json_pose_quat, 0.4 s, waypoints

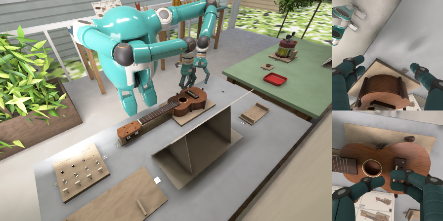R 427 141 120, 8 -2 -100, -27 96 -4, 9, tips 0 -14 130, 12 12 131, -12 12 130. L 332 306 59, 18 -21 -96, 77 64 0, 89, tips 0 54 145, 12 -53 147, -12 -53 147. Base. Camera 1004 -347 646, -63 37 -68, 54 84 -3
{"right": {"position": [0.427, 0.141, 0.120], "rotation": [0.039, -0.139, 0.989, -0.015], "gripper": 0.009, "thumb": [0.000, -0.014, 0.130], "index": [0.012, 0.012, 0.131], "middle": [-0.012, 0.012, 0.130]}, "left": {"position": [0.332, 0.306, 0.059], "rotation": [0.129, 0.418, 0.897, -0.059], "gripper": 0.089, "thumb": [0.000, 0.054, 0.145], "index": [0.012, -0.053, 0.147], "middle": [-0.012, -0.053, 0.147]}, "base": [0.000, 0.000, 0.000]}

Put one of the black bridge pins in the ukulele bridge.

{"right": {"position": [0.442, 0.001, 0.125], "rotation": [0.028, -0.041, 0.999, -0.012], "gripper": 0.013, "thumb": [0.000, -0.016, 0.130], "index": [0.012, 0.014, 0.131], "middle": [-0.012, 0.014, 0.131]}}
